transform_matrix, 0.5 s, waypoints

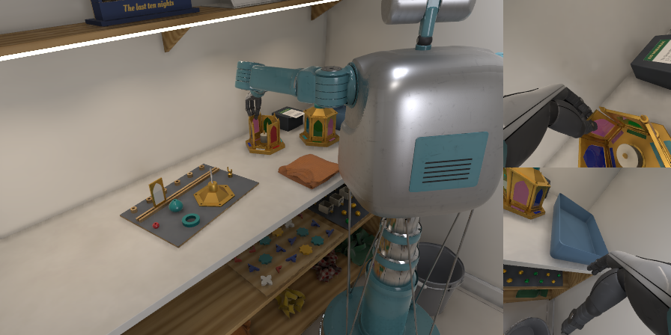R 399 -253 142, 0 0 -100, 100 0 0, 96, tips 15 -12 123, 21 106 124, 4 106 125. L 632 412 132, -1 -3 -100, -86 -51 2, 0, tips 15 -39 124, 20 -55 125, 5 -53 125. Base. Camera -878 512 733, 87 -4 -50, -8 -100 -6
right matrix: -0.001 1.000 0.000 0.399 1.000 0.001 0.000 -0.253 0.000 0.000 -1.000 0.142; gripper: 0.096; thumb: 0.015 -0.012 0.123; index: 0.021 0.106 0.124; middle: 0.004 0.106 0.125
left matrix: 0.512 -0.859 -0.010 0.632 -0.859 -0.511 -0.025 0.412 0.016 0.022 -1.000 0.132; gripper: 0.000; thumb: 0.015 -0.039 0.124; index: 0.020 -0.055 0.125; middle: 0.005 -0.053 0.125
base: 0.000 0.000 0.000

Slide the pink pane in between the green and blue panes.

right matrix: -0.001 1.000 -0.001 0.399 1.000 0.001 0.000 -0.253 0.000 -0.001 -1.000 0.141
left matrix: 0.512 -0.859 -0.010 0.632 -0.859 -0.512 -0.026 0.412 0.017 0.021 -1.000 0.128; thumb: 0.013 -0.049 0.121; index: 0.020 -0.049 0.123; middle: 0.005 -0.048 0.123
